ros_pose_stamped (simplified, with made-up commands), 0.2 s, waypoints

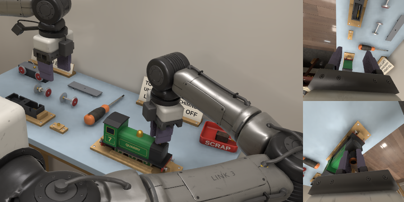R 474 -172 960, 0 -1 -100, -61 -79 0, 19. L 472 148 1031, 0 0 -100, 100 1 0, 58. Base. Camera -183 -438 1499, 77 35 -53, 47 -88 10
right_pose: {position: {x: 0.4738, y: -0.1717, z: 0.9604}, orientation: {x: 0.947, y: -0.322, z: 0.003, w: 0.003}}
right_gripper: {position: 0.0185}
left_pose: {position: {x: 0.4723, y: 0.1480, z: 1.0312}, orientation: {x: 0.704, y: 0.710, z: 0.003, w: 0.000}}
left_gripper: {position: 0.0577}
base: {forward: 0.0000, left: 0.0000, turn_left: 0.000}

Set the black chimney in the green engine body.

right_pose: {position: {x: 0.4738, y: -0.1717, z: 0.9554}, orientation: {x: 0.947, y: -0.322, z: 0.003, w: 0.003}}
right_gripper: {position: 0.0003}
